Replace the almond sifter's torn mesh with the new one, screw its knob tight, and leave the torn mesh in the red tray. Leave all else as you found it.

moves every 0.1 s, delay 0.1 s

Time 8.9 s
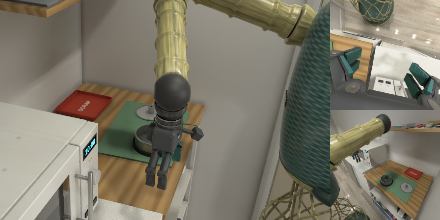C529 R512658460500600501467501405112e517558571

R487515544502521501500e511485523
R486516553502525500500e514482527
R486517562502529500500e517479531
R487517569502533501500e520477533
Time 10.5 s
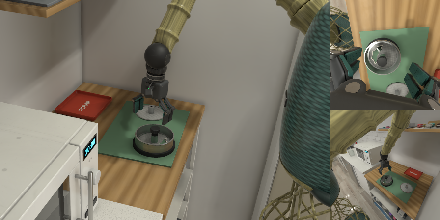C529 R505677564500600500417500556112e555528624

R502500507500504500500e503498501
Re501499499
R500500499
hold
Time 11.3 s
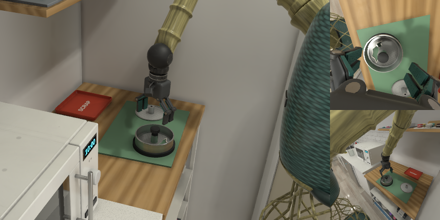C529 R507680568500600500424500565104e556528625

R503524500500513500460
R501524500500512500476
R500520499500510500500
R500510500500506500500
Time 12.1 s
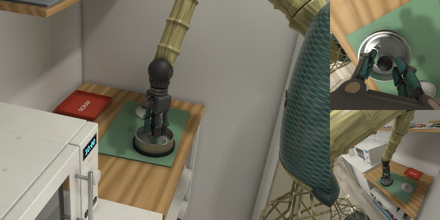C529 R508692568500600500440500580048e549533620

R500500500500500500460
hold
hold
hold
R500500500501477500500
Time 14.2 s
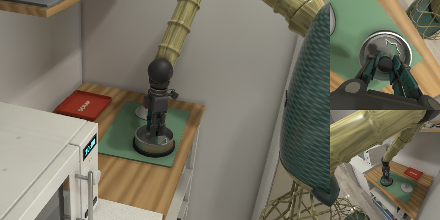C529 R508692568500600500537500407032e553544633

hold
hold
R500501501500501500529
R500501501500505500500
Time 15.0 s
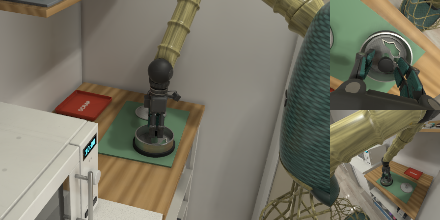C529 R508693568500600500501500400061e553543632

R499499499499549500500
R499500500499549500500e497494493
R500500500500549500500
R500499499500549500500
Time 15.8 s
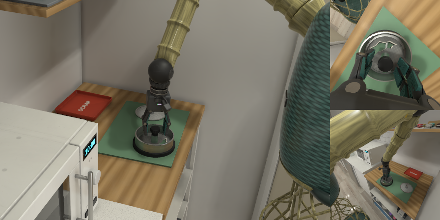C529 R508693568500600500400500494061e551538626

R500500499500550500500
R500499499500550500500
R500499500500550500500e495491487
R501500500500551499500
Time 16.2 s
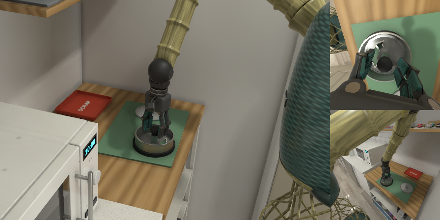C529 R508692568500600500425500566061e549536623

R500500499499552500500e494490485
R500500499499551500500
R500499499500551500500
R500500500500552500500e491486475
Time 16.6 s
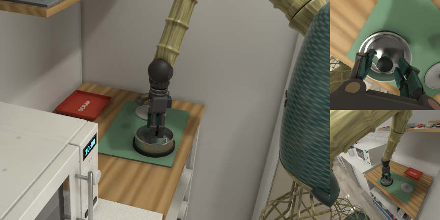C529 R508693568500600500494500600061e547531616

R500500500500553500500
R500499499500554499500e490486470
R500499499500554500500
R500500499500554500500
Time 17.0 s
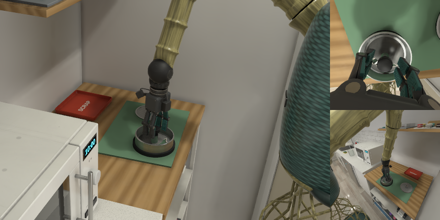C529 R508692568500600500569500572061e543525604

R500500499499554500500
R500500500500554500500
R501499500500554499500
R500499499500553499500
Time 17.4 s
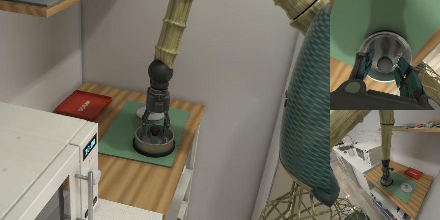C529 R508693568500600500600500496061e540520588

R500500500500553500500
R500500500500542500460
R500500499500520500460
R500500500500504500460
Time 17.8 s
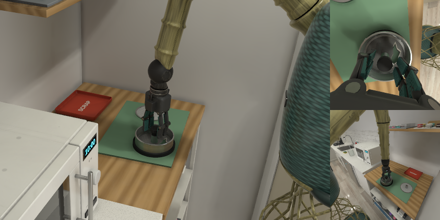C529 R508692568500600500575500433047e538518577

R501501501500498500464
R501502500500485500500
R501502500500464500500
R501502500500450500500
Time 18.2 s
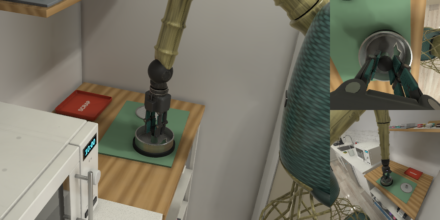C529 R508692568500600500584500446032e538518578

R501502500500445500500e505506526
R501502500500444500500
R501502500500444500500
R500502501500444500500
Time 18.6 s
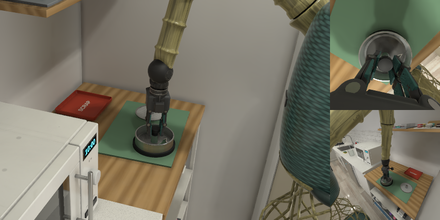C529 R508692568500600500597500525032e540520589

R500502501500445500500
R500502501500445500500e511516537
R499502500500444500500
R499502500500445500500
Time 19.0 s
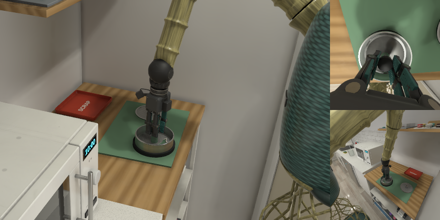C529 R508692568500600500547500588032e544526606

R499502500500446500500e508515524
R499502500500447500500
R499502500500447500500
R499502500500447501500e505511515
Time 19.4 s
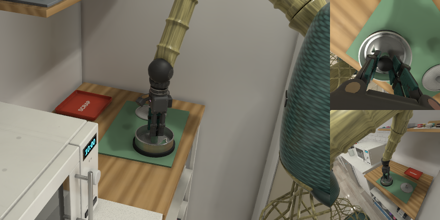C529 R508692568501600500468500595032e548532617

R499502500500447501500
R499502499501448501500
R499502499501448501500
R499502499501449501500
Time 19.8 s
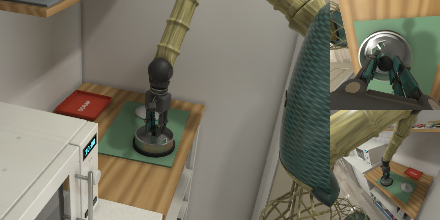C529 R508692568501600500410501544032e550536624

R499502499501450501500
R500502499500449501500
R500502499500449501500
R500502499500449501500e501505504
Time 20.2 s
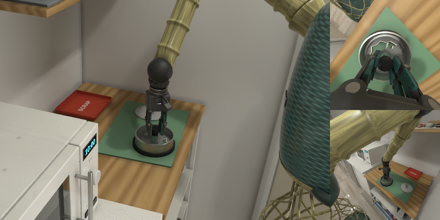C529 R508692568501600500405501469032e551540628

R500502499500450501500
R501502499500450501500
R501502499500449501500
R501502499500449501500
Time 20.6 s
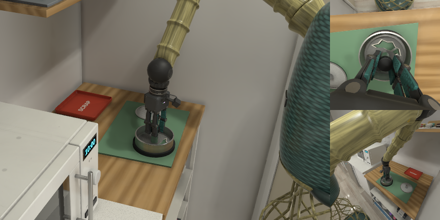C529 R508692568500600501452501412032e552541630

R501502499500449500500
R501502500500450500500
R501502500500453500500
R501502500500470500500
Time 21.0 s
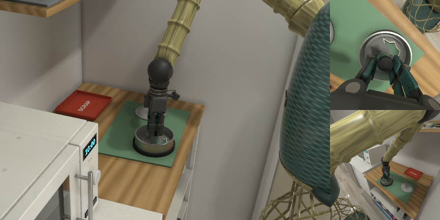C529 R508692568500600500525500403032e553543632

hold
hold
hold
R501502500500499500529
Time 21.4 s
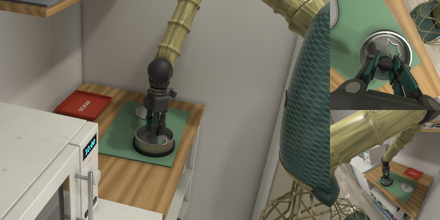C529 R508692568500600500541500409032e553544633

R501502501500503500500
R501501500500521500500
R500500500500540500500
R500499499500548500500e497495495
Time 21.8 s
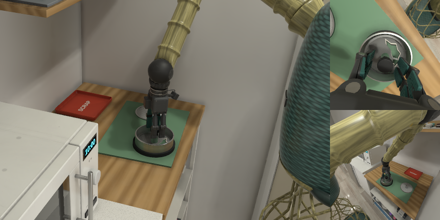C529 R508693568500600500520500402061e553544633

R500499499499549500500
R500499500499549500500
R500500500500549500500
R499500500500549500500e496493492
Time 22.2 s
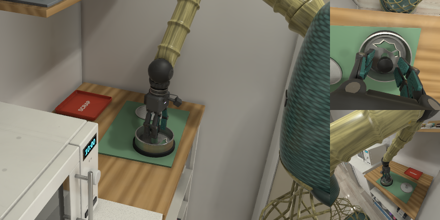C529 R508693568500600500447500415061e553542631

R500499499500549500500
R500499499500549500500
R500499500499549500500
R500500500499549500500
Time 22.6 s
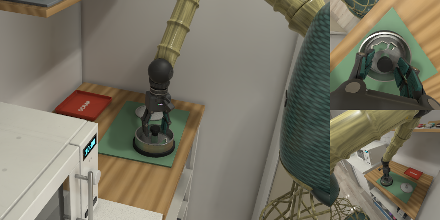C529 R508693568500600500403500475061e551540628

R500500500500549500500
R500499499500549500500e495491488
R500499499500550500500
R500499499499551500500
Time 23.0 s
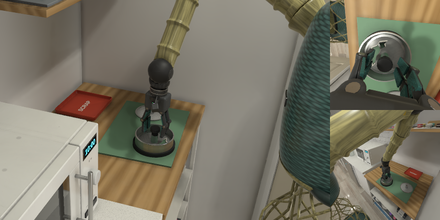C529 R508692568500600500413500549061e550537624

R500500500499552500500
R500500500500552499500e494488485
R500499499500551500500
R500499499500551500500
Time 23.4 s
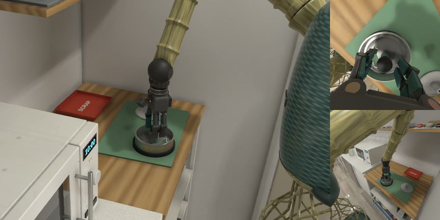C529 R508692568500600500475500597061e548533619

R501499499500552500500
R500500500500553500500e491486475
R500500500499554500500e490486471
R500499499499554500500
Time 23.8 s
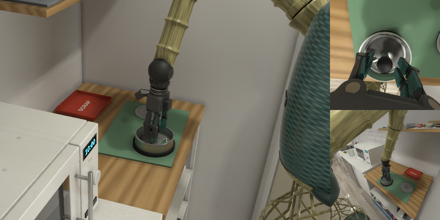C529 R508692568500600500553500585061e545527609

R500499499500542499460
R500499500500520499460
R500501501500504500460
R500502501500499500462
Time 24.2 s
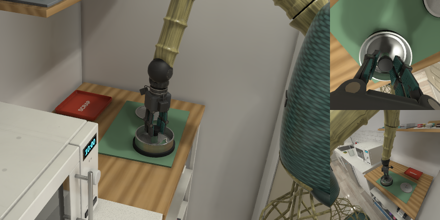C529 R508692568500600500587500549033e543523600

R500502500501486500500
R500502500501464500500e505509518
R500502500500449500500
R500502500500445500500e509516530
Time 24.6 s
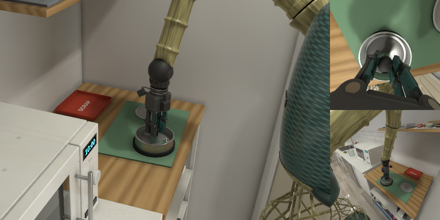C529 R508692568500600500564500577032e544525604

R499502500500445500500
R499502500500446500500
R499502500501447500500e506513519
R499502500501447500500
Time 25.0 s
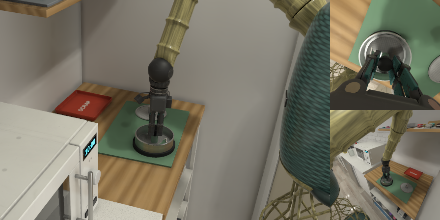C529 R508692568500600500487500599032e548531617

R499502500501447501500e504510512
R499502500501448501500
R499502500501450501500
R499502500501450501500
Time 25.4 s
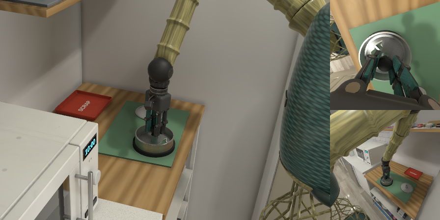C529 R508692568501600500421501561032e550536624

R500502499501449501500
R500502499501449501500
R500502499500450501500e501505504
R500502499500450501500
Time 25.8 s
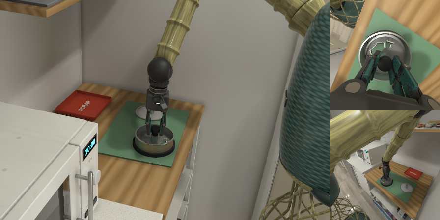C529 R508692568501600500401501490032e551539628

R500502499500449501500
R500503500500449501500
R500503500500449501500
R500503500500450501500
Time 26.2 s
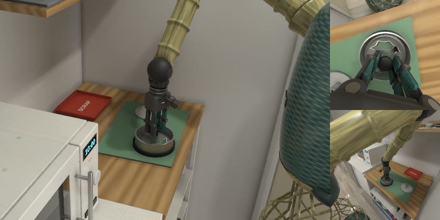C529 R508692568501600500435501424032e552541630

R500503500500450501500
R500503500500449501500e501504503
R500503500500449501500
R500503500500452500500
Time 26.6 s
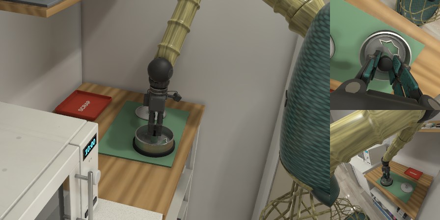C529 R508692568500600500506500400032e553543632

R500503500500469500500
R501503500500488500500
hold
hold
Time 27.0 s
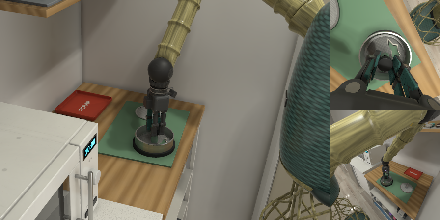C529 R508692568500600500541500409032e554544633

R500503500500500500529
R500503500500504500500
R500503500500521500500
R500500500499539500500
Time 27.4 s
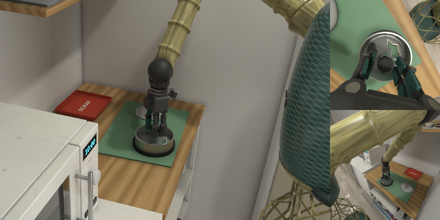C529 R508693568500600500534500406061e553544633

R501499500499547500500
R501499500500549500500
R500499499500549500500
R499499499500549500500
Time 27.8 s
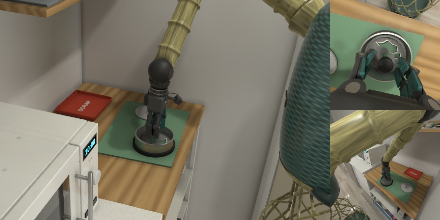C529 R508693568500600500464500407062e553543632

R500499500500550500500
R500499500499550500500e497494494
R500500500499549500500
R500500499500549500500
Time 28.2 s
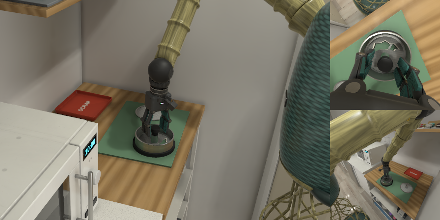C529 R508692568500600500409500458061e552540630

R500500499500549500500
R500499499500549500500
R500499500499549500500e497493491
R500499500499550500500
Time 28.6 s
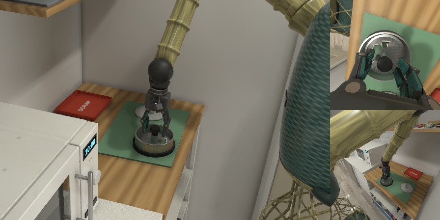C529 R508692568500600500405500532062e551538626

R500499499500551500500
R500500499500551499500
R500500500499551500500
R500499500500551500500e494488484
